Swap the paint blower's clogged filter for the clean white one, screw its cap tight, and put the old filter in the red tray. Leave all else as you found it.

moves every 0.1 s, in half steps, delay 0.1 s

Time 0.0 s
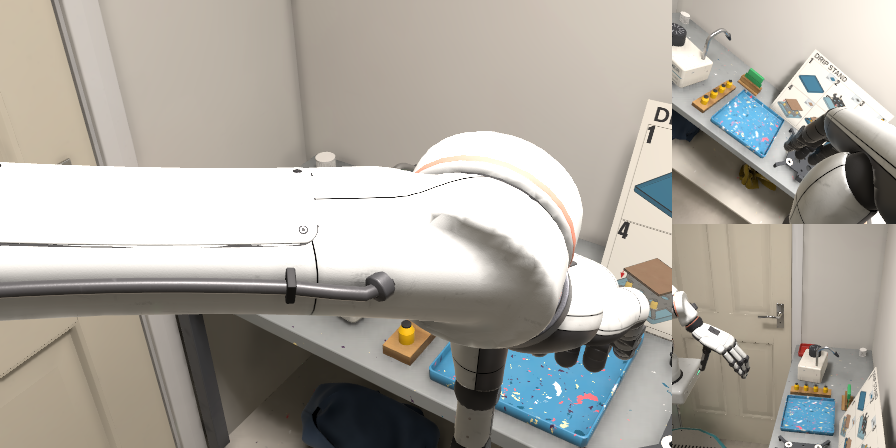C535 R528623357500600501555499583136t521485675i530648677m506649678r482650673l460647646e412553312

hold
B504501500
B513502500
B526504500
B538506500
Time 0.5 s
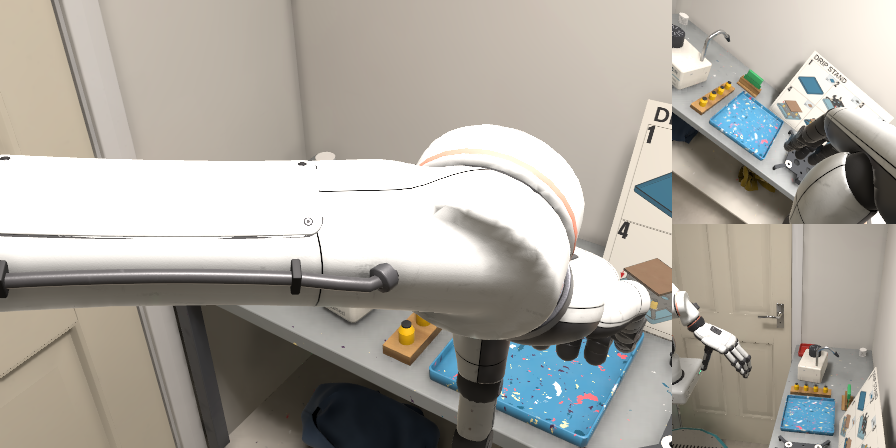C535 R530623360500600501555499583136t521484675i530648677m506649678r482650673l460647646e413553314

B549508500
B555509499
B560510499
B562510500
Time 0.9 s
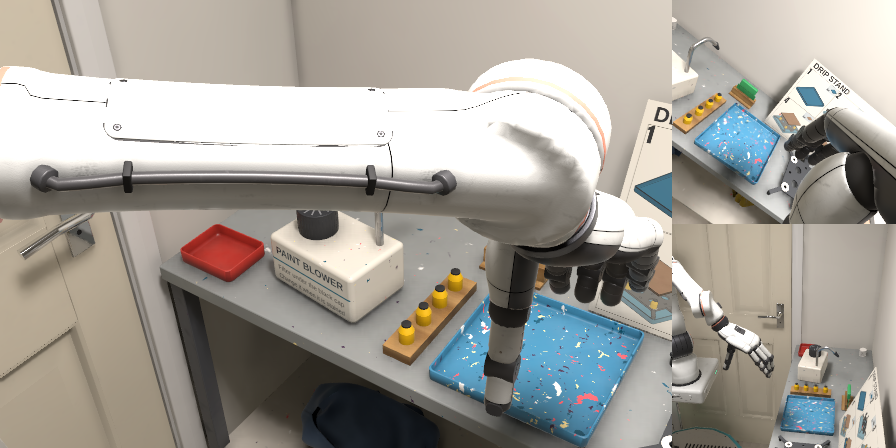C535 R541623383500600501555499583136t521484675i530648677m506649678r482650673l460647646e424553339

B560510500
B556509499
B548508499
R498498496 B538506500
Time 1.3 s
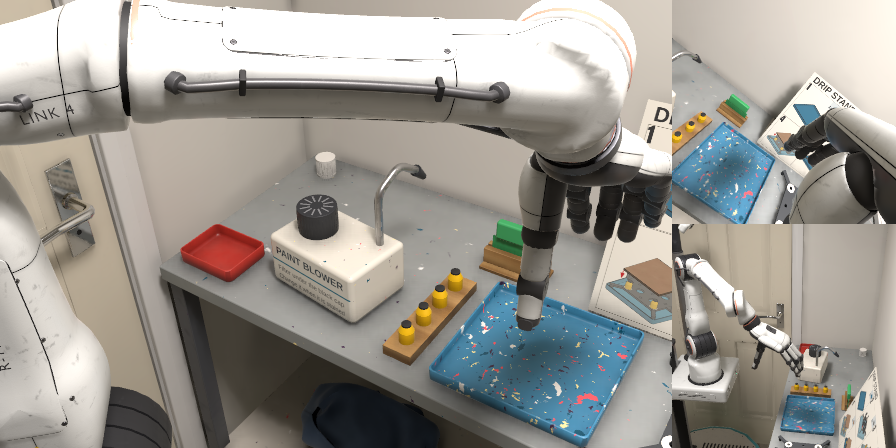C535 R551623406500600501556500583136t521484675i530648677m506649678r482650673l460647646e434553361

B526504500
B514502500
hold
hold
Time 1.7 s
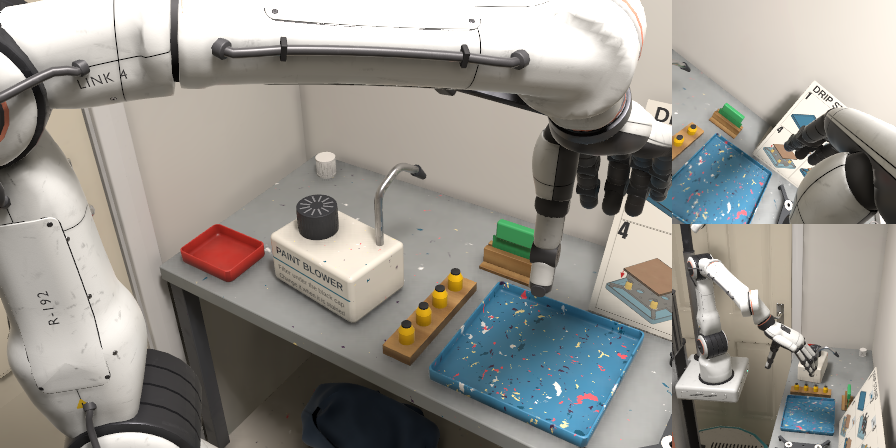C535 R554623413500600501555500583136t521484675i530648677m506649678r482650673l460647646e437553368

hold
hold
hold
hold
hold
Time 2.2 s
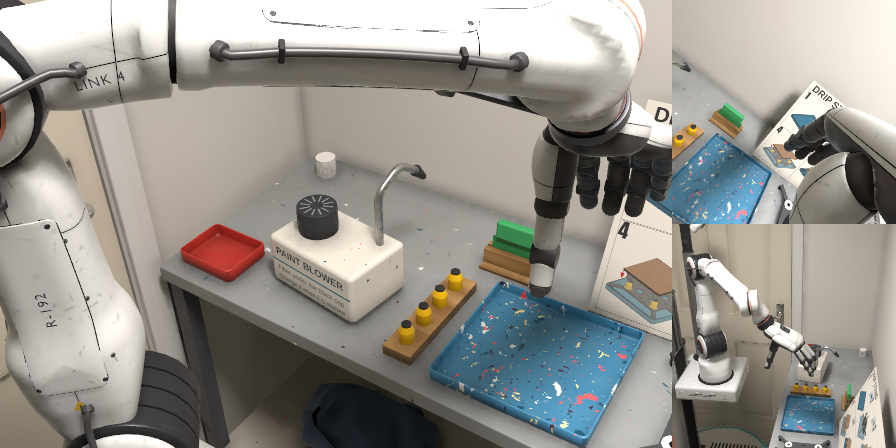C535 R554623412500600501556499583136t521484675i530648677m506649678r482650673l460647646e437553368

Ri501500500r500497501
Ri502500500m501500500r500465500l501486506
Ri503500500m502500500r501423476l505444506
Rm503500500r503416439l510413476
Rr504446424l508427440
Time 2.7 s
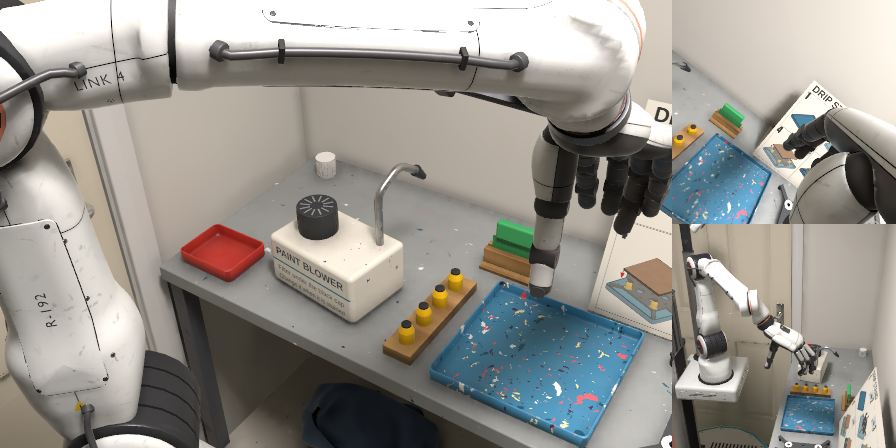C535 R554623412500600501556499583136t521484675i533648677m508649678r483574649l465590651e437553368

Ri501500500l505464437
Rl501496461
Rr500501495l500501488
R496498502t500503501i500494501m500497500r500500498l501501495
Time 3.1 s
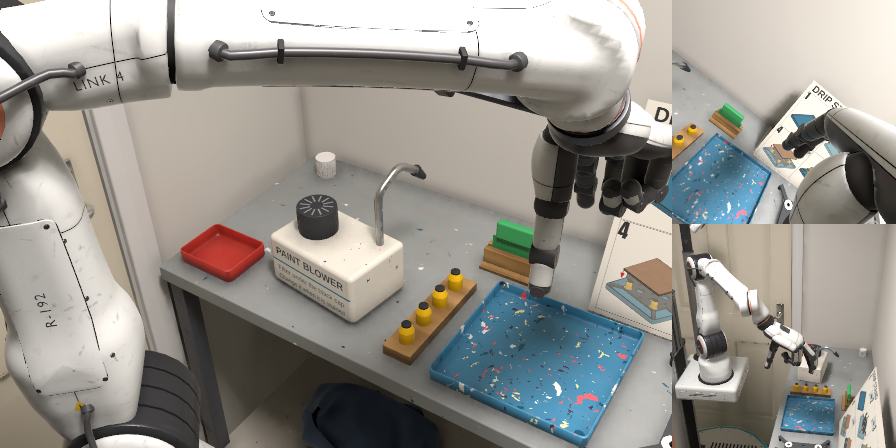C535 R554623412500600501556499583136t521484675i534648677m509649678r486557595l469555587e437553368

R489488510500496500500t500509501i500488501m500491500
R477482525500490500500t500511501i500486501m500488500
R455490548498486501500t500511500i500489500m500488500
R435502567498484501500t500511500i500491500m500488500
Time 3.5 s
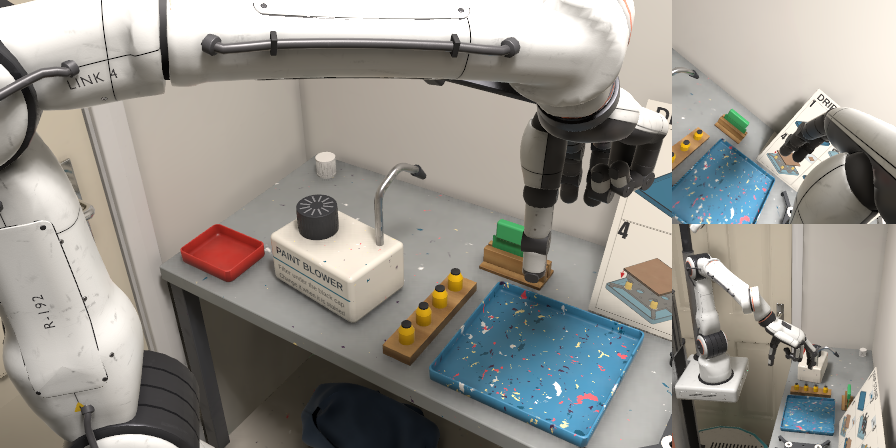C535 R550621416500600501552499586121t521494677i533635678m509639678r486557594l470555585e436553368

R425508577500482500500t500506500i500496500m500490500
R424508579502480499500t500507500i500496500m500495500
R424508579503480501500i500499500m500499500
R423508578503482501500t500512501i500495500m500497500r500501497l500501498
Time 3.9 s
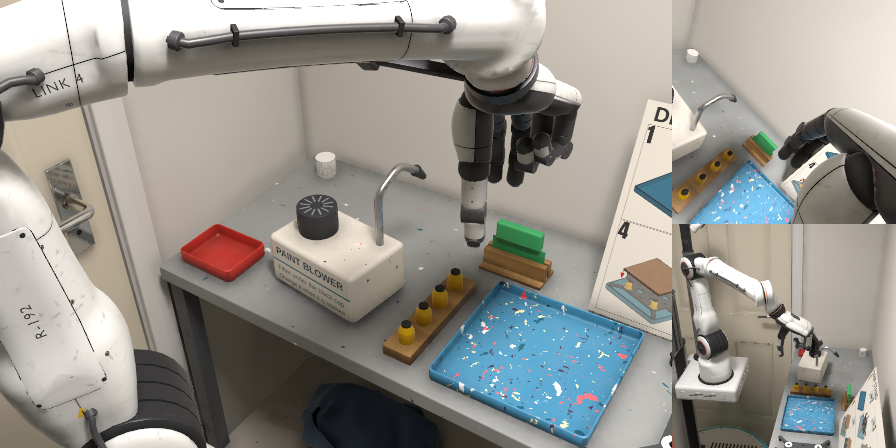C535 R534623433500600499539501592103t522504676i533628678m509628678r486557594l470555585e430554364

R425508577503482501500t500503500i500499500m500498500r500501500l500501500
R426508579503480501500t500499500m500499500r500500501l500500501
R424508579503480501500i500502500
R426508579503482501500
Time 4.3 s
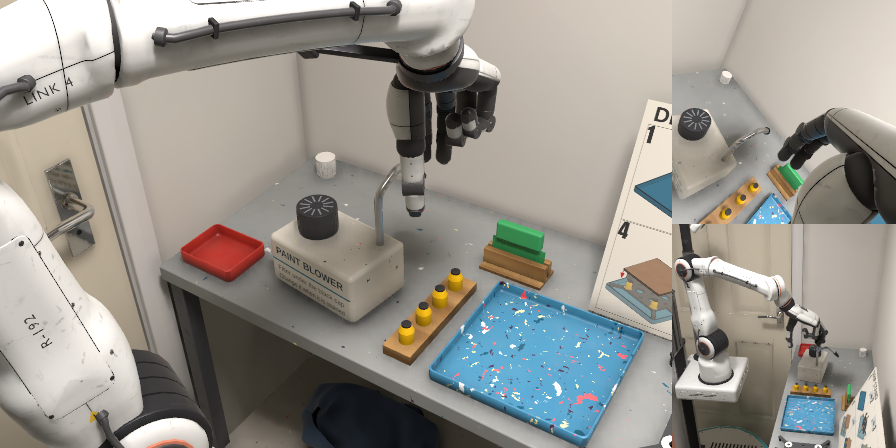C535 R515625452501600499524501597098t521507677i533626678m509627678r486557594l470556585e430555357

R424508579504482503500
R426508579504482503500
R424510579504480503500
R425512577504480500500
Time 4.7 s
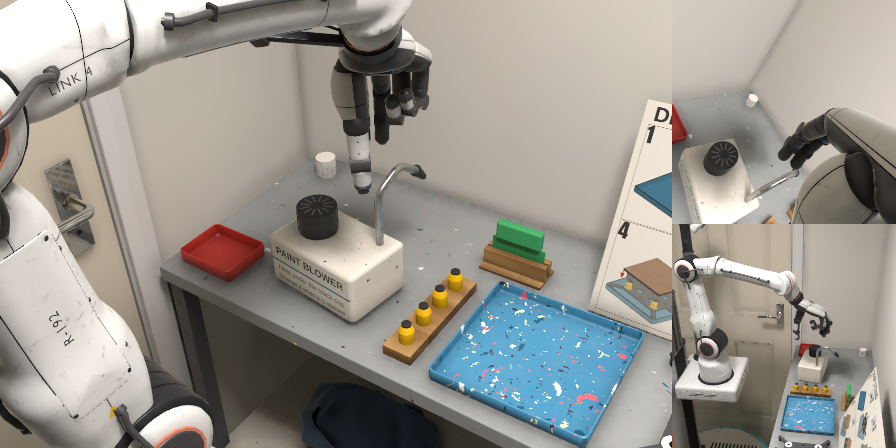C535 R500626468500600498512501599100t521506677i533627678m509627678r486557594l470555585e434554356

R428524575504480500500
R437540566504478503500
R457560547504480503500
R479566524504484503500
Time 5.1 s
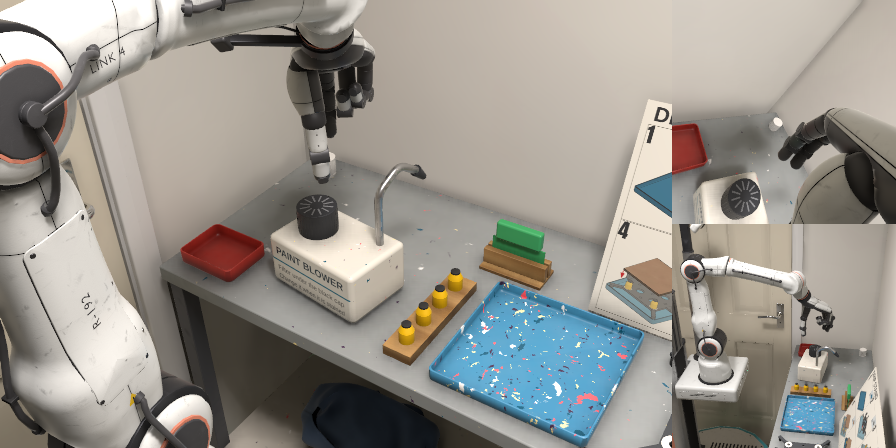C535 R485635484501600498494502600100t521506677i533627678m509627678r486557594l470555585e442553363

R492552506504490503500
R500532500504494503500
hold
R502502499
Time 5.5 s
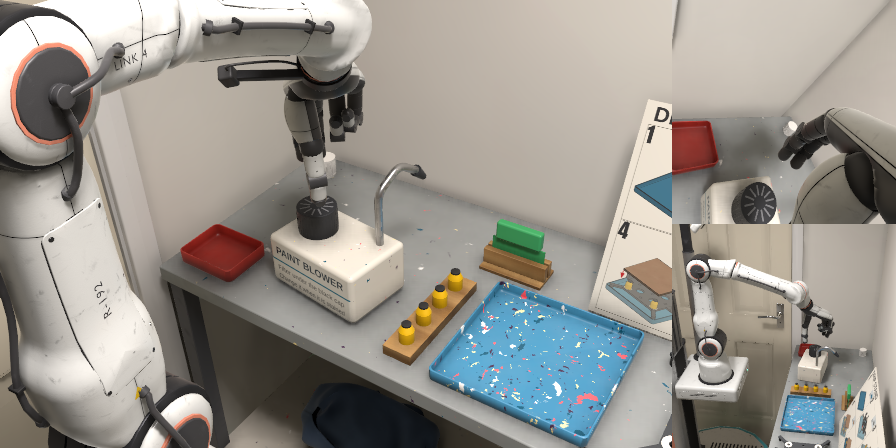C535 R483643485500600499488500599100t521506677i533627678m509627678r486557594l470555585e443553366

hold
R501500497
R501504497t500504500i500498500m500497500
R499520503t500509500i500492500m500491500
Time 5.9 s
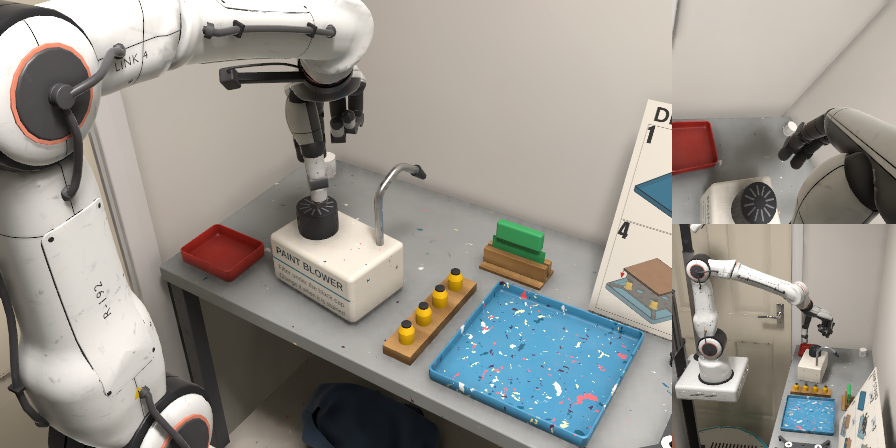C535 R484644485500600500488500599100t521506677i533627678m509627678r486557594l470555585e443553366

R498540505t500512500i500489500m500488500
R500562504t500511500i500489500m500488500
R499570503t500510500i500489500m500488500
R500560500t500510500i500488500m500488500
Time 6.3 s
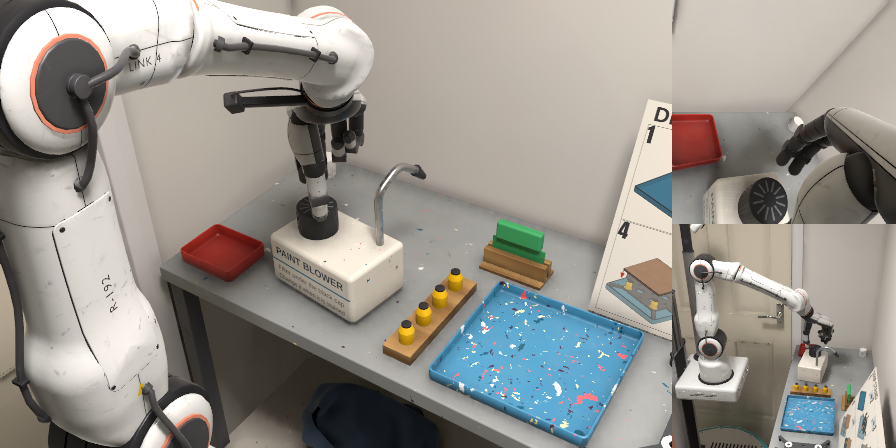C535 R483656486499600499489500599072t522520677i533614678m508612678r486557594l470555585e446553371

R501538497t500509500i500488500m500488500
R501516497t500497500i500488500m500490500
R499504498t500505499i500499499m500499499r500500498l501500498
Rt501518497i499496498m500497497r500500496l501500496
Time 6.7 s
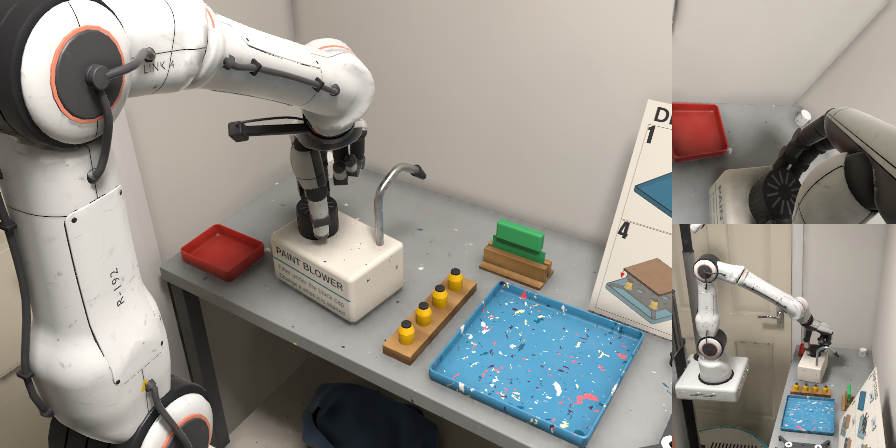C535 R483661486500600500489500599056t521523677i533601678m508600678r486557594l470555585e447553372

Rt502533493i499491497m500491496r500500496
Rt503533492i499488497m500489496r500500496l501501496
Rt503536491i499483497m500485496r500500496l501501496
Rm500484496r500500496
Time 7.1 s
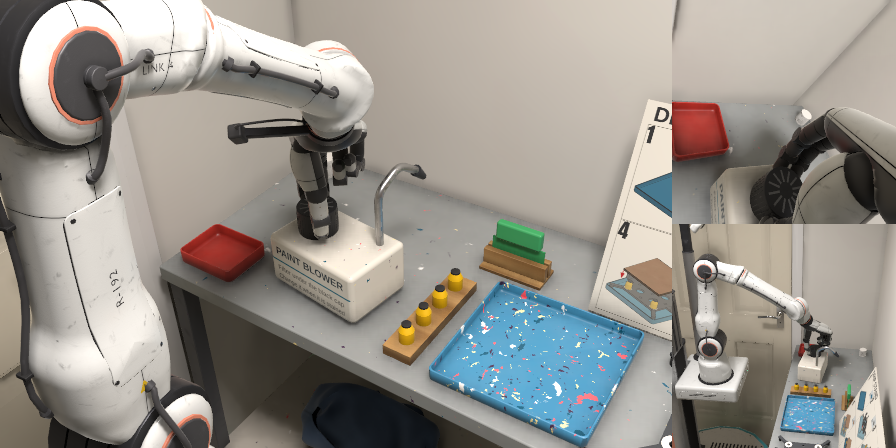C535 R483662486500600500489500599051t521528676i534601677m509600676r486557588l470556580e447553372

Rr500501496l500501497
R501496502500498500500r500501496l500501497
R499498503500488500500r500501496l500501497
R498498501500476500500
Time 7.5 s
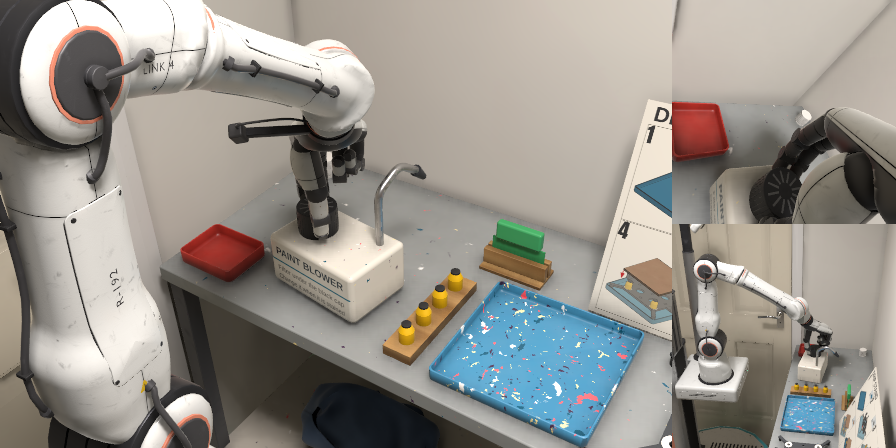C535 R483662486500600500487500599051t522527676i534600678m509599677r486557584l470557576e447553372

R498498501500470500500t501535492i498486497m499488496r499501497l500501497
R497498499501466502500
R497498499501464502500t499533492r499502498l500501498
R497498499500464500500t498532492m501489496l500501499
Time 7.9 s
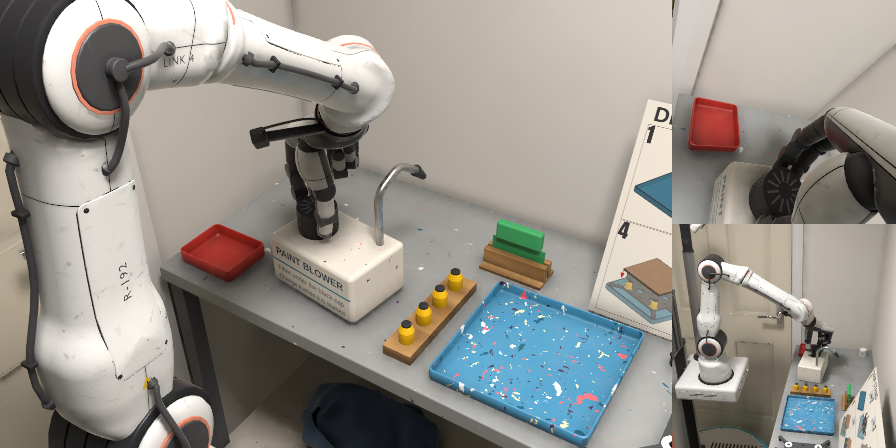C535 R483661486500600501462500593050t524528677i533600678m508598677r486558581l469559573e451553378

R497498499498462501500t498531493i499486497r500502499
R497498499499462503500t498530493r500502499
R497498499499464503500
R497498499498466501500
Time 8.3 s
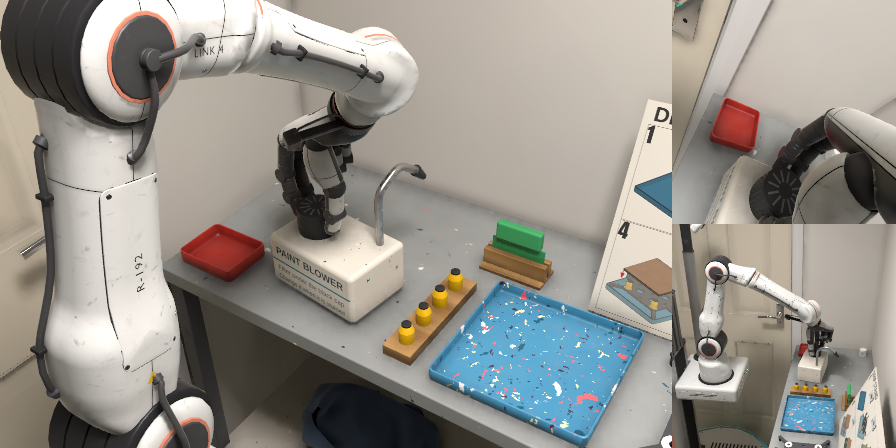C535 R483661486500600501441500581051t522528676i534600678m509599677r486560580l469559572e454554382

R499498498498466501500
R499498498498464501500
R499498498498464501500
R499498498498466501500t501529494i498487497
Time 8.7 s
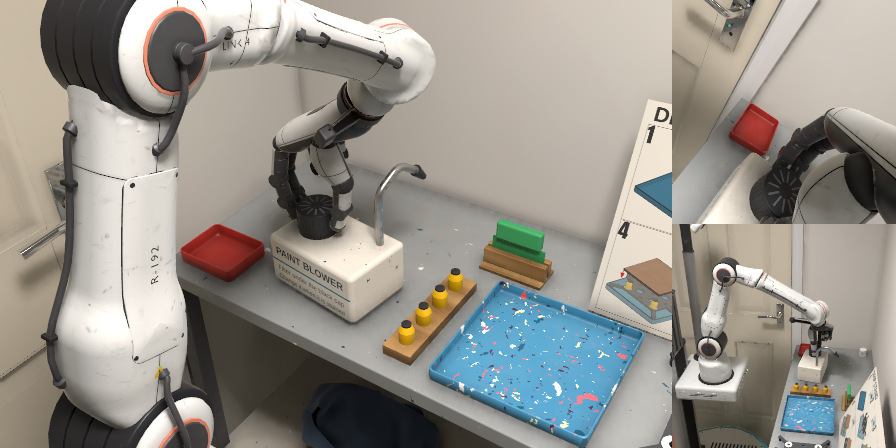C535 R483661486500600501420500560051t521528676i534600678m509599677r486561580l469559572e459557390

R499498498498470501500
R499498498498478501500
R499498498498488501500m500488497
hold
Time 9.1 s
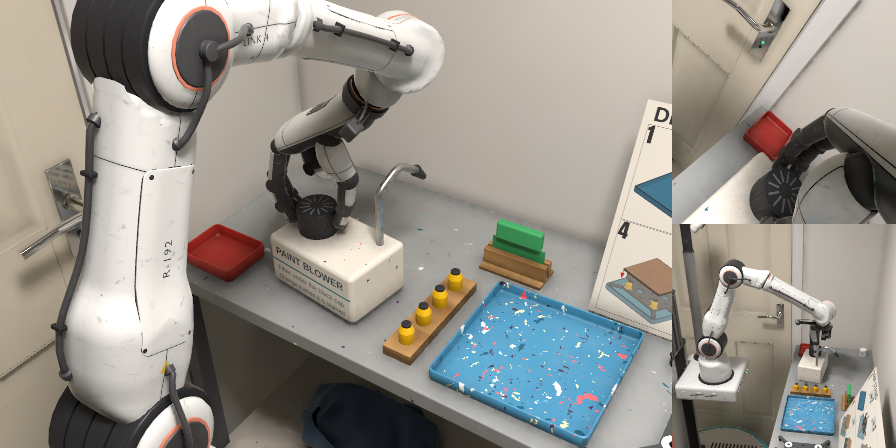C535 R483661486500600500411500546051t521528677i534600678m509599677r486561580l469559572e462558395

hold
Rt501520496i499491498m500492497
R499500498t500506499i500497499m500497499
Rt500499500i500501500m500501500
Rt500499500i500501500m500501500
Rt500499500i500502500m500502500
R501498497t500498500i500503500m500503500
R501488497500508500500t500495500i500507500m500508500r500499502l500499502
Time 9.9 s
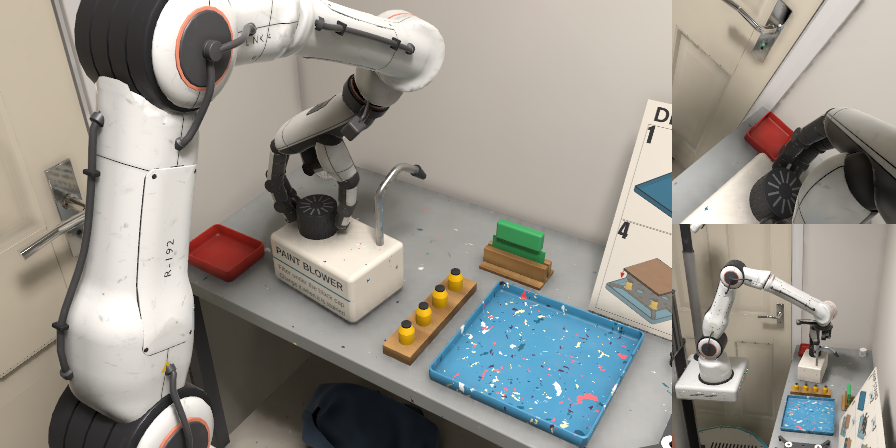C535 R483661486500600500411500546055t521525677i534602678m509601677r486561580l469559572e462558395

R499474498502520499500t500491500i499511500m500511500r500499505l501497504
R499460498502530499500t500495500m500509501r500498505l501497508
R499458498500534500500r500498509l500499505
R500468509500536500500t501501500l500499503
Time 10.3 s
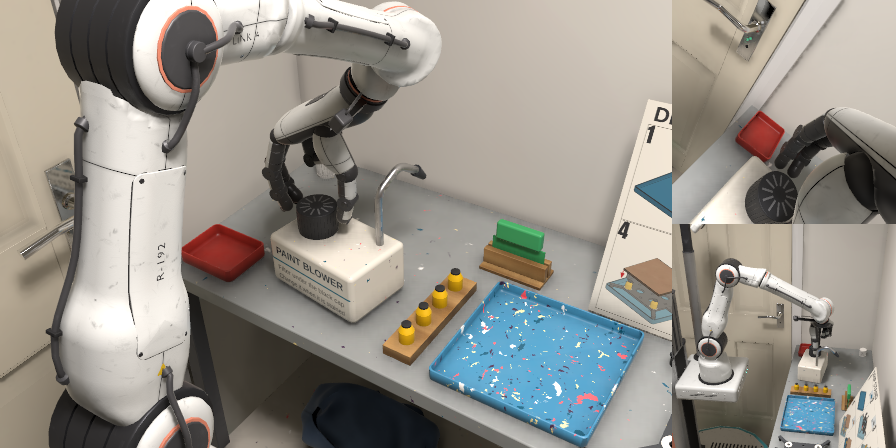C535 R483656486500600500420500560074t521518677i534613678m509613678r486559585l469556578e458556388

R498480519502536499500m500501500r500499507l501500502
R498492526502536499500r500500503l501500502
R498496528502536499500t500501500r500500503l501500502
R499502525502534499500l500500502
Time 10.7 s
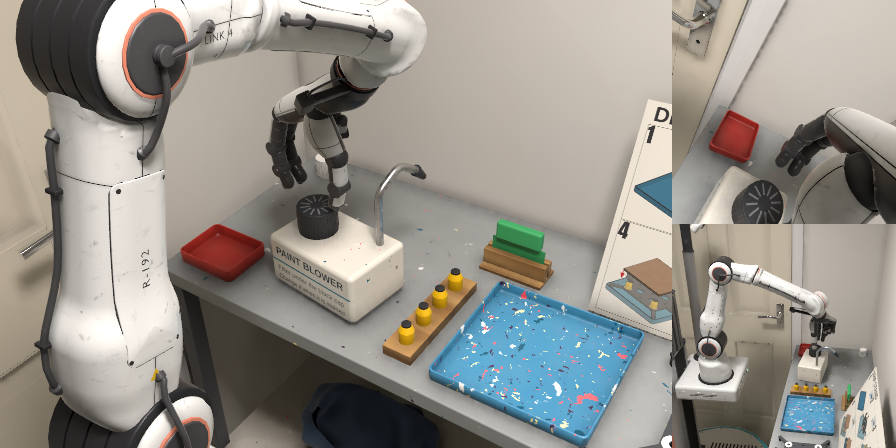C535 R482652490500600499440500580074t522519677i534614678m509614678r486558592l469556581e455555384

R498504523504530498500l500500503
R498510514504518498500l500500502
R500516504
Rl501499501
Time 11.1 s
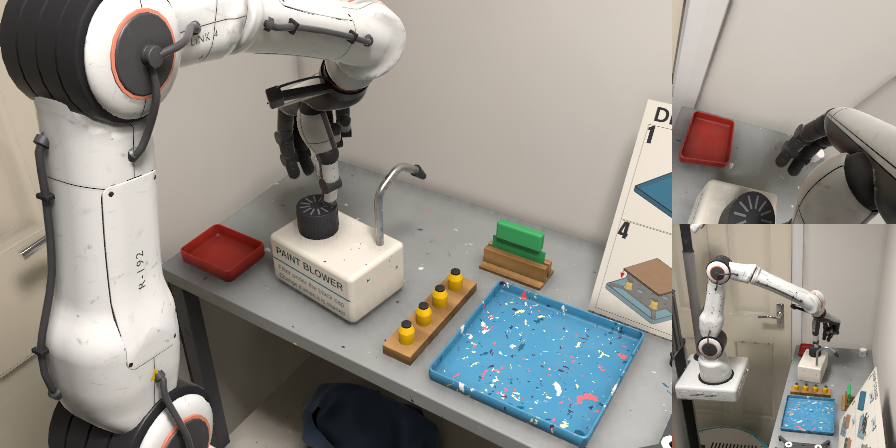C535 R482654495499600500455500590074t522519677i534614678m509614678r486558594l469556584e454554383

R499510498
hold
hold
R502510499t499501500
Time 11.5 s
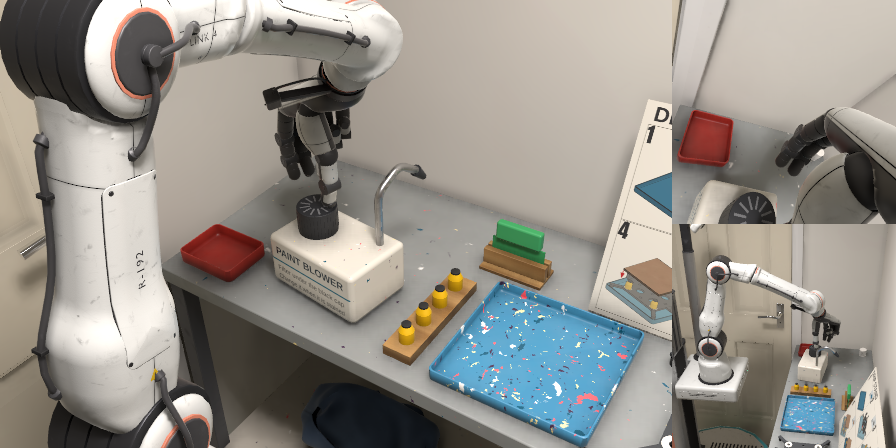C535 R482654495500600499455501589074t522519676i534614678m509614678r486558594l470555585e453554384

R510508511
R517508525
R504506538
R483506545t496502500
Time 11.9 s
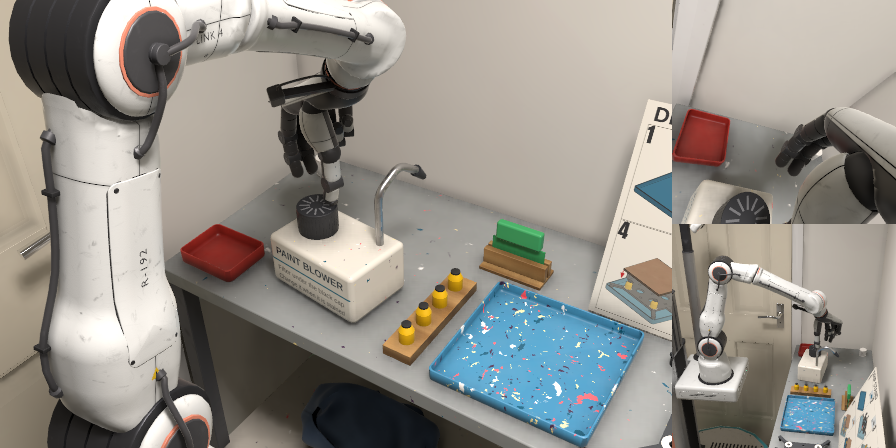C535 R484654499500600499456501590075t524518676i533614678m509614678r486558594l470555585e456555388

R460506532t496504500
R446506509t496506500
R448506482t498507500
R457506459t501508500
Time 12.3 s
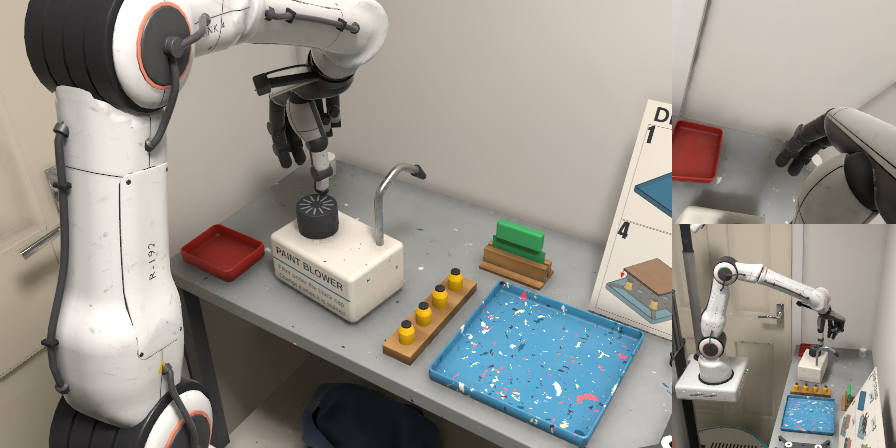C535 R477654504501600498455502589077t518515676i534614678m509614678r486558594l470555585e455556389

R479506446t504506501
R503506440t506503501
R531508450t506500501
R548510466t506496501
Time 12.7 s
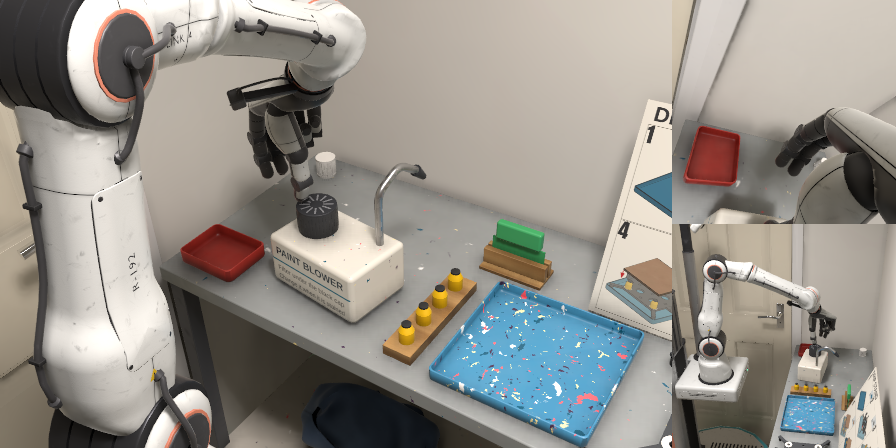C535 R472653495501600500455500589066t518526676i534614678m509614678r486558594l470555585e450553379

R555510494t503493501
R555508519t500492500
R539508541t496492500
R516508553t494495500
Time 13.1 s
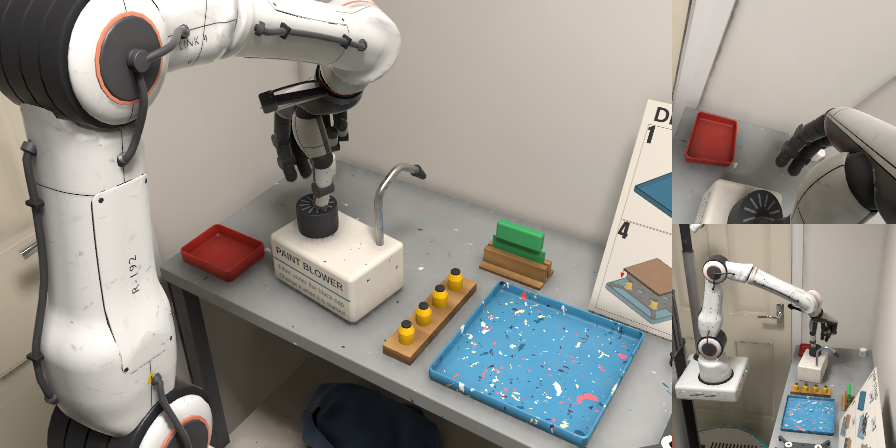C535 R484653494500600500455500590072t527521677i534614678m509614678r486558594l470555585e454555385

R488508551t494497500
R466506542t493500500
R449506519t494504500
R444504495t497507500
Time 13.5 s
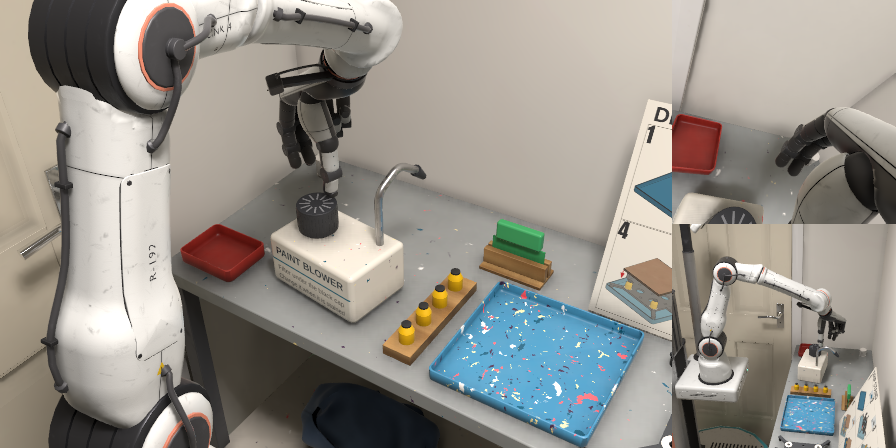C535 R481653503500600498455502589081t521512677i534614678m509614678r486558594l470555585e456556390

R450506469t501509500
R466506450t505508500
R492508441t507505500
R518508443t508502500
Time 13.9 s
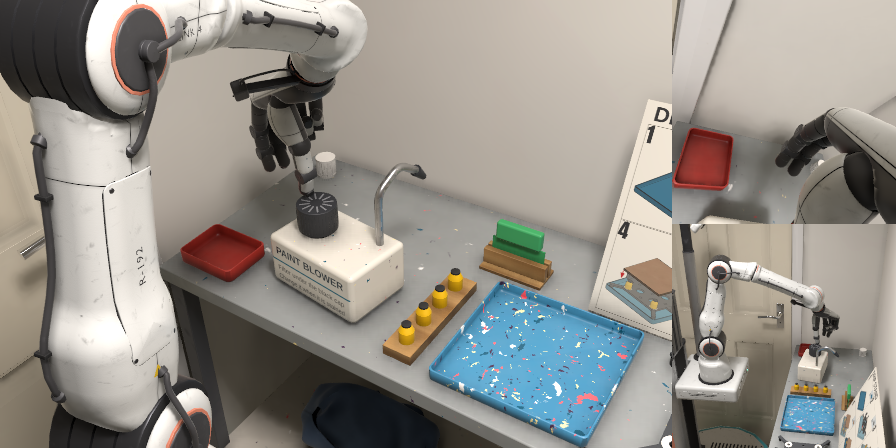C535 R472653499501600499455501589072t515520676i534614678m509614678r486558594l470555585e451554383

R539508462t507499501
R549508482t506496501
R544510507t503494501
R532510522t499493501
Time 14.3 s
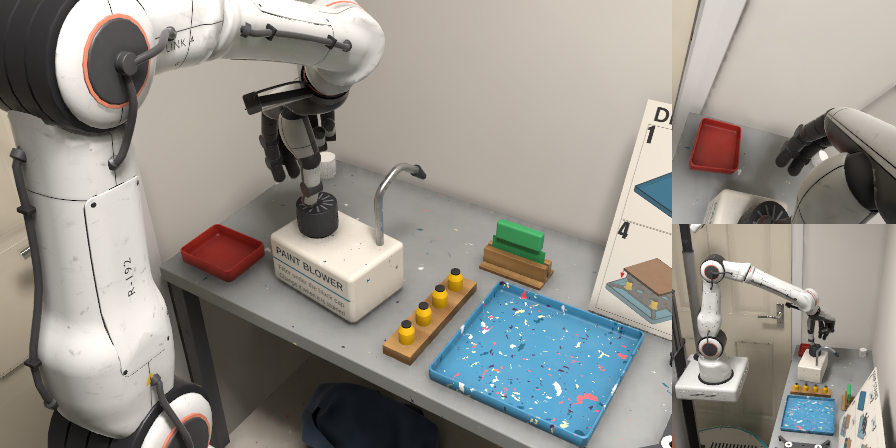C535 R479652492500600500455500589068t527525676i534614678m509614678r486558594l470555585e452554380

R518510518t495494501
Rt493496500
Rt491496500
Rt490496500
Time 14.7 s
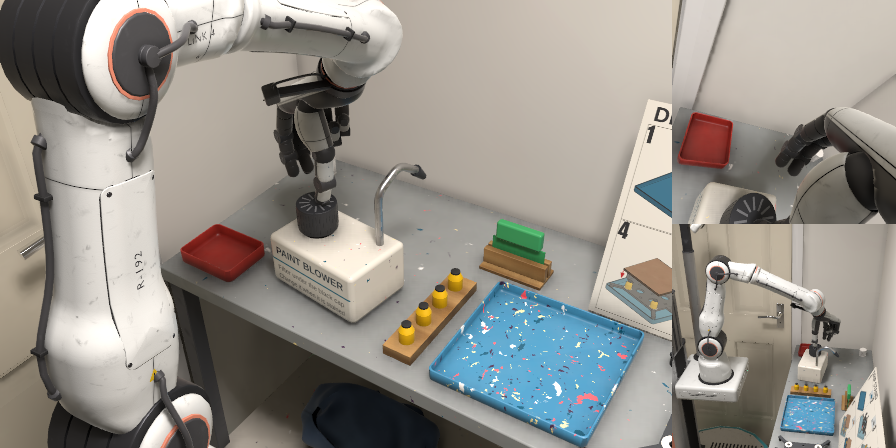C535 R482652495500600499456501590072t528520677i534614678m509614678r486558594l470555585e453554383

Rt490496500
Rt491496500
Rt492496500
hold
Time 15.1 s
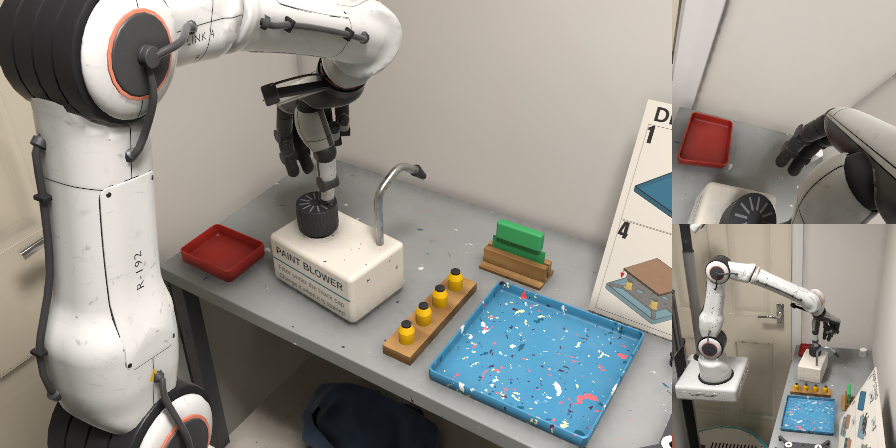C535 R482652495500600499456501590073t522520677i534614678m509614678r486558594l470555585e453554383

hold
hold
hold
hold
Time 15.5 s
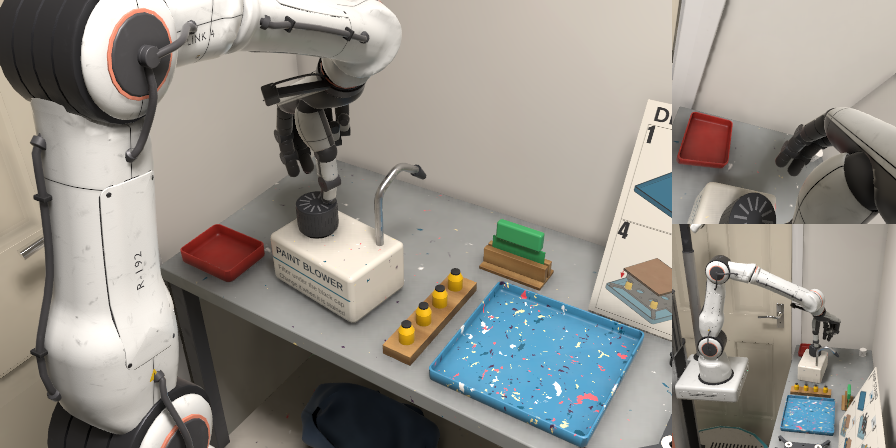C535 R482652495500600499456501590073t520519677i534614678m509614678r486558594l470555585e453554383

R509508504
R515508517t497497500
R511508530t497498500
R496508540t497499500
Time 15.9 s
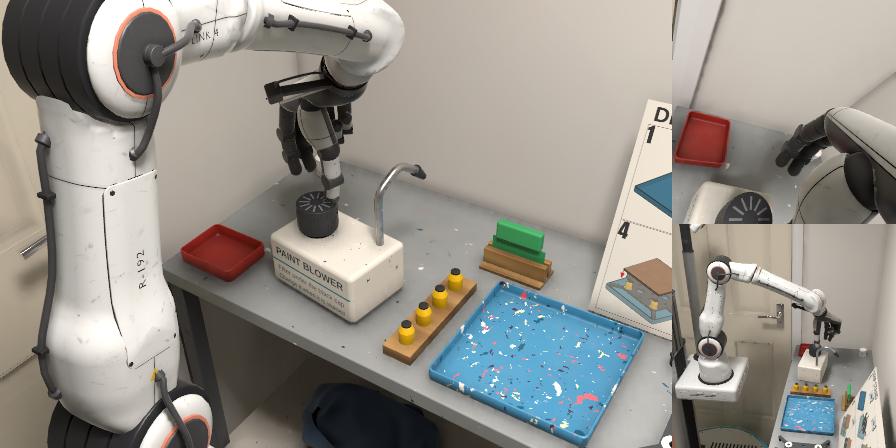C535 R483652497500600499456501590075t520517677i534614678m509614678r486558594l470555585e454555385

R476508537t497502500
R460506523t498505500
R454506501t501507500
R452506482t504508500
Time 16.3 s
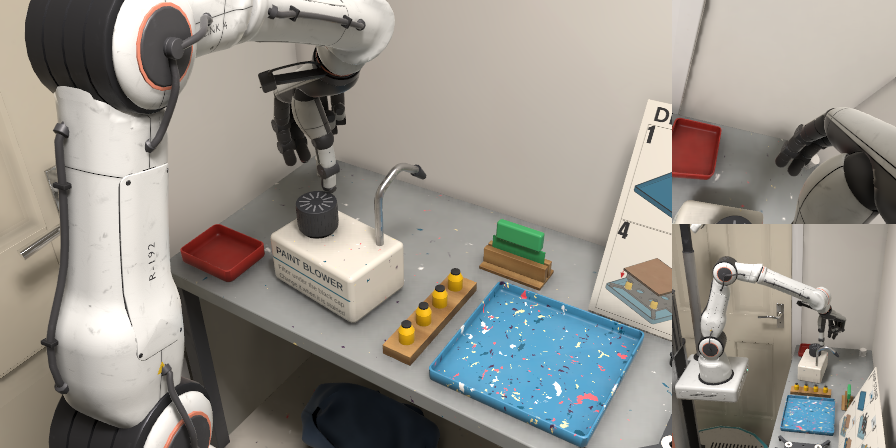C535 R478652504501600499455502589078t514514676i534614678m509614678r486558594l470555585e454555388

R463506463t507506500
R479508450t508503500
R500508448t508501500
R520508451t507498501
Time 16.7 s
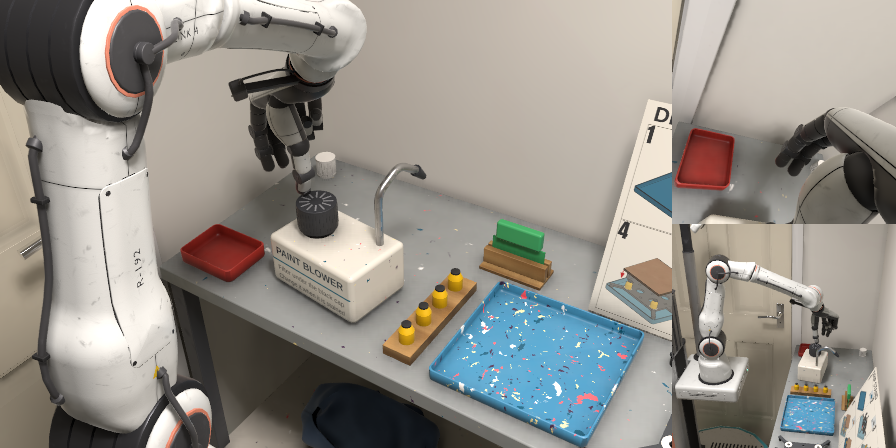C535 R472652498501600500455501589069t517523676i534614678m509614678r486558594l470555585e451554382

R535508467t505496501
R545508483t503494501
R542510503t501493501
R532508519t497493501
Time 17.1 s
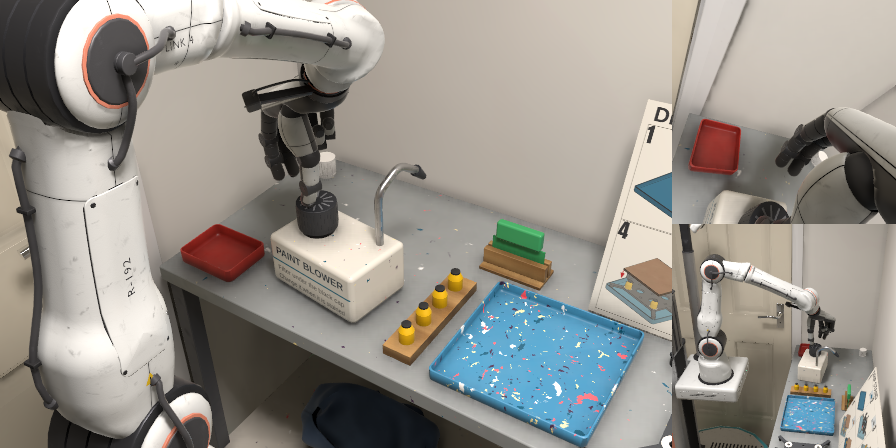C535 R479652492500600500455500589070t527523676i534614678m509614678r486558594l470555585e451554380

R518508518t495495501
Rt493498500
Rt492499500
Rt491499500
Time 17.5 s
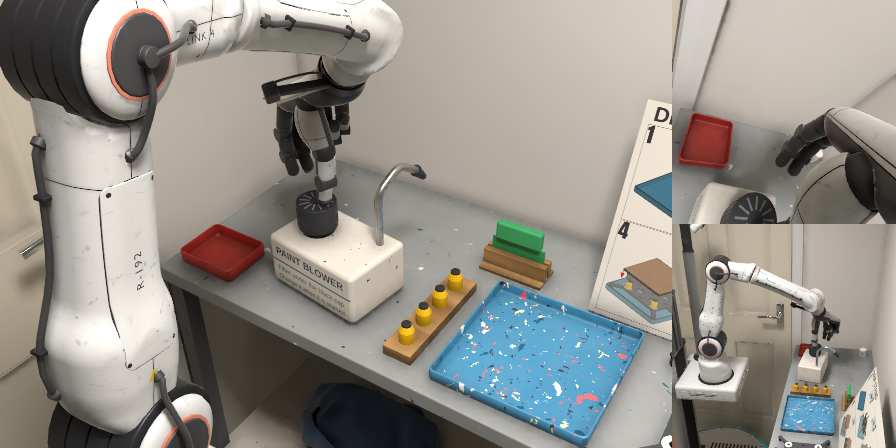C535 R482652495500600499456501590075t527518677i534614678m509614678r486558594l470555585e453554383

Rt492500500
Rt493500500
R504510498t494500500
hold
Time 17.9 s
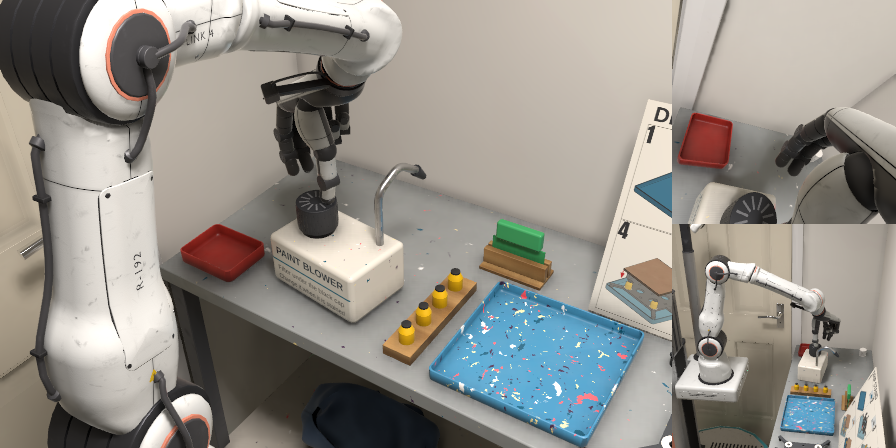C535 R482652495500600499456501590074t521518677i534614678m509614678r486558594l470555585e453554383

hold
hold
R502500499503508501500t495498500i500501500m500501500
R504492498503520501500t495492499i500507500m500507500
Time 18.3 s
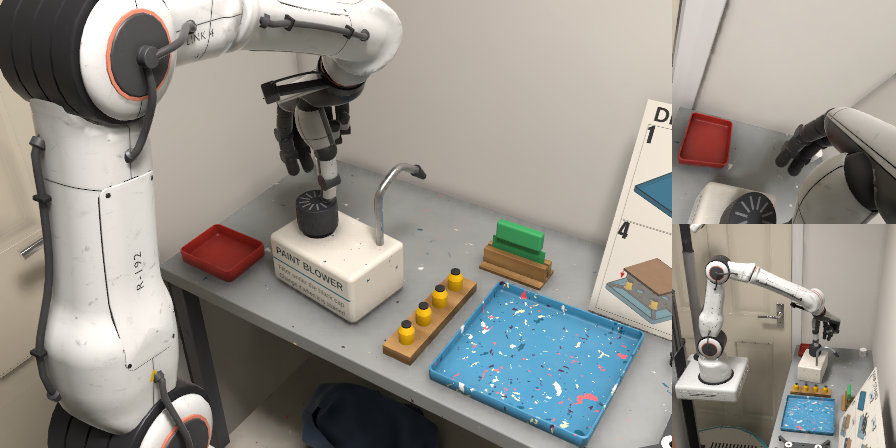C535 R482652495500600499456501590074t521519677i534614678m509614678r486558594l470555585e453554383

R501484493504530500500t498490499i500508500m500508500
R500482491504534498500t503493500
R500488487502536499500t505498500
R502496486502538499500
